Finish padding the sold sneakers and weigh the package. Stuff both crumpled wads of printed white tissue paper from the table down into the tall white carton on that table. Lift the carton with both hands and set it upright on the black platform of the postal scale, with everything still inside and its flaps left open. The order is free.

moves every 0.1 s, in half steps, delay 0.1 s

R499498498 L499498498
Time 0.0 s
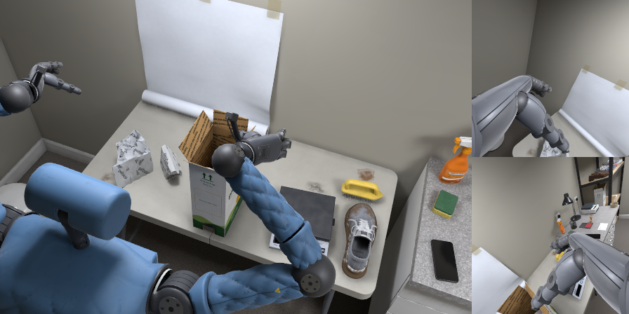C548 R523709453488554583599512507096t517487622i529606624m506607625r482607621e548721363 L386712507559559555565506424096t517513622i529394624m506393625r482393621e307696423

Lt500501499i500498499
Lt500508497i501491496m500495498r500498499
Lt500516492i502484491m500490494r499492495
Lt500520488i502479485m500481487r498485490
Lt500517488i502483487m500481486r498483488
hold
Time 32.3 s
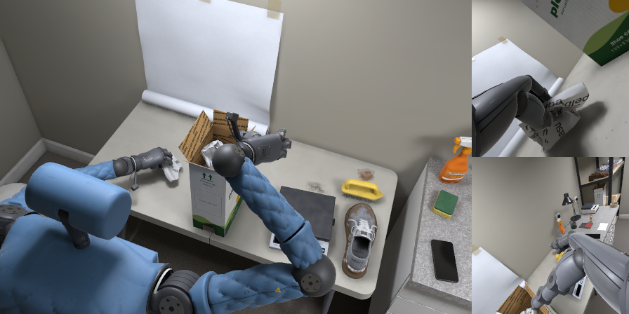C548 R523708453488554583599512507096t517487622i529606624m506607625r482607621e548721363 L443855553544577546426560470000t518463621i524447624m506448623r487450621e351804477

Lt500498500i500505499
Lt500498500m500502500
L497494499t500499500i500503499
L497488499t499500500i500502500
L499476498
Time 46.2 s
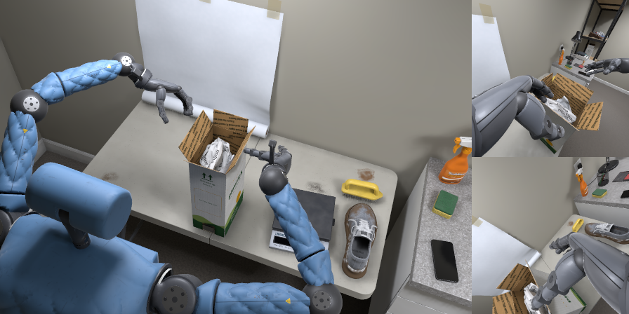C548 R530750476448538576584540537096t517487622i529606623m506607625r482607621e556745359 L460748512538567436417494444064t517493624i527413625m506413624r484413621e363713478

R504530516503492507500 L459504495473478487500e445496499
R504530516501492508500 L468502485474478485500e449496497
R505530513501492508500 L472504479474478485500e448498493
R503530514503494507500 L475506476474478485500e448504495
R505526513502494506500 L479506474473480487500e450506494
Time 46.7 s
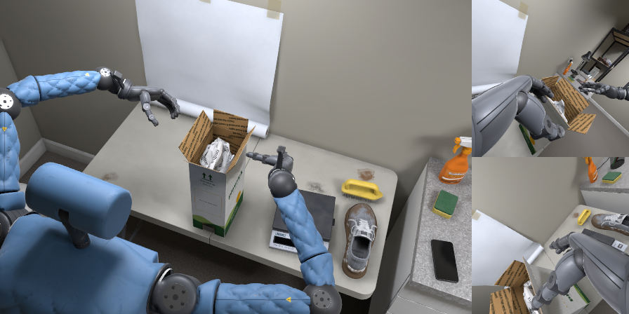C548 R532759481439532573577546544096t517487622i529606623m506607625r482607621e556748359 L452749508561541433431488429064t517493624i527413625m506413624r484413621e347711477

R503522512500494506500 L480506472473480487500e450510494
R504520509500494506500 L480506472474478485500e447518498
R501520508502494506500 L478506472474478485500e444528499
R501516508502496504500 L477506470472478485500
R502514506502496504500 L480508472472480485500
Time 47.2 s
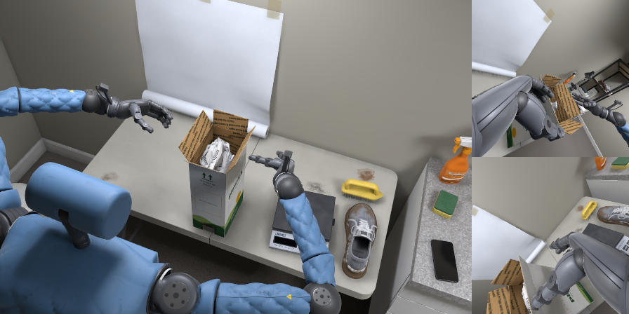C548 R533765484434528569572549549096t517487622i529606623m506607625r482607621e557750361 L447750501579515440444476421064t517493624i527413625m506413624r484413621e331717475

R502510504 L482506471474480485500
R502510504499498503500 L483504474478482488500
R499506503499498503500 L485504478481484490500e465550504
R499504503501498502500 L489502483486488493500e476542504
R500502500 L493500488491492495500e484534504
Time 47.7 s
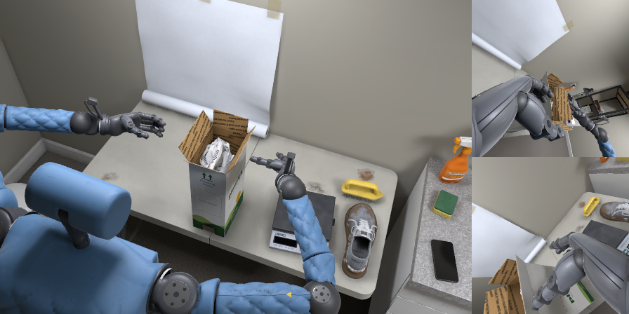C548 R533768485432526568570551551096t517487622i529606623m506607625r482607621e557750362 L444751496587497452454467418064t517493624i527413625m506413624r484413621e319731476

L495500493
hold
R497498499 L498498496
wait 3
R497496497
R496494495 L501498497
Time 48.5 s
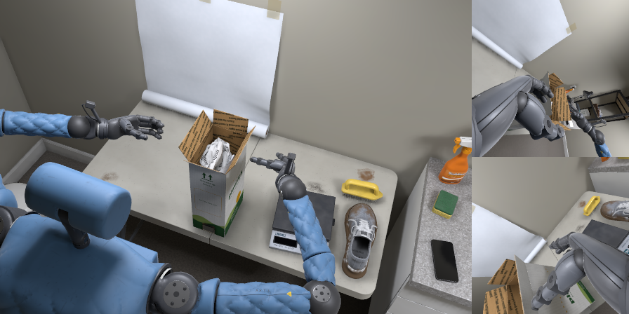C548 R533768485432526568570551551096t517487622i529606623m506607625r482607621e557750362 L444752496588496452454466418064t517493624i527413625m506413624r484413621e318734476

hold
hold
hold
Rt504502501i500502499
Rt530521502i501506497m500507499r500502499
Rt555551492i502522487m500517496r499512495
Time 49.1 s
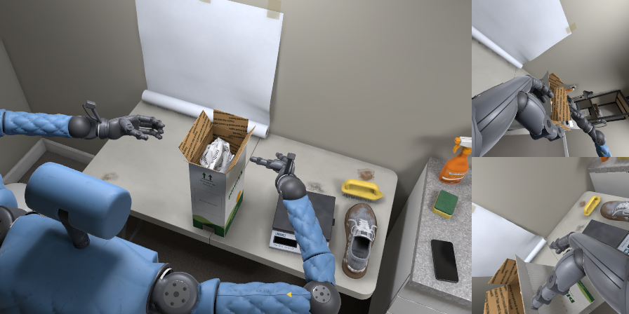C548 R533768485432526568570551551096t525492624i529606623m506608624r482607621e557750361 L444752496588496452454467418064t517493624i527413625m506413624r484413621e318734477

Rt555578472i504531480m500533487r498520491
Rt522589455i504530477m500532484r497532480
Rt488571459m500523486r498521485
Ri501507493m500512490r499512490
Rt488514492i501504495m500507493r499507493
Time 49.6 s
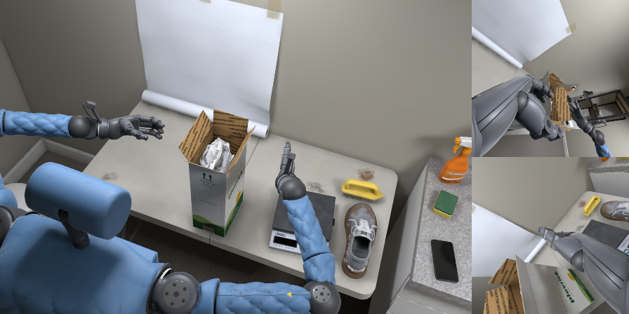C548 R533768485432526568570551551027t564600575i533638602m506649606r479640602e557750361 L444752496588496452454467418064t517493624i527413625m506413624r484413621e318734477

Rt492505498i501505494m500505495
Lt503499500i500498500
Rr500500499 Lt529483499i501489499m500491501r500496500
Rt499501500 Lt551459488i504466489m500474500r499484500
Ri500500499 Lt552436470i505457481m500451490r497466494
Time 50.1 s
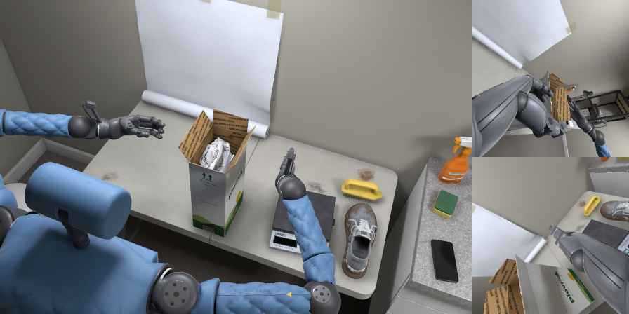C548 R533768485432526568570551551027t559603574i533641599m506653602r478644597e557750361 L444752496588496452454467418059t557469620i529391620m506395626r483403621e318734477

Rt501500500 Lt523426456i505460476m500447479r495453481
Lt493441461i503477482m500462478r496461478
Ri501504495 Lt483466478i501489490
Lt485486492i501495495m500494493r499491491
Lt491494497
